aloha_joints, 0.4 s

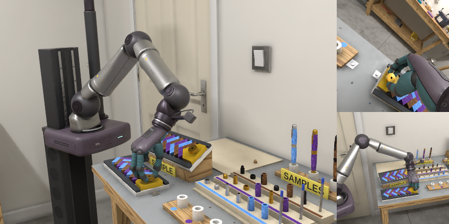R joints -15 49 -38 76 -10 65 98, 585 -187 904, 1 0 -100, -29 -96 0, 19, tips 13 30 124, 24 63 124, 6 63 124, -9 40 60, -21 40 54. Torso joints 609. Base. Camera 1246 -856 1295, -64 74 -22, 76 65 -4
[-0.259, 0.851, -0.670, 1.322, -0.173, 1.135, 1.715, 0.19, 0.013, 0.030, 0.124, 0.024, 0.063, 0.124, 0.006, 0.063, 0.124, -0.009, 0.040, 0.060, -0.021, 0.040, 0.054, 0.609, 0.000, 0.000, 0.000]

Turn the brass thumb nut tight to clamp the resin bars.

[-0.105, 1.068, -0.709, 0.909, 0.095, 1.709, 2.179, 0.05, 0.018, 0.046, 0.119, 0.022, 0.057, 0.123, 0.005, 0.057, 0.122, -0.009, 0.041, 0.058, -0.021, 0.040, 0.052, 0.609, 0.000, 0.000, 0.000]
